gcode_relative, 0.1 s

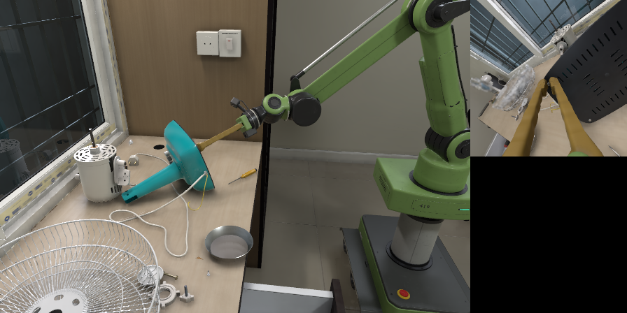R 371 -863 174, 54 -78 -31, -79 -35 -50, 4. Camera 1252 -644 606, -88 -12 -46, -13 99 0

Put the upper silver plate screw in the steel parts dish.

G91 G1 X0.0 Y0.0 Z0.0 A0.0 B0.0 C0.0 S20.1
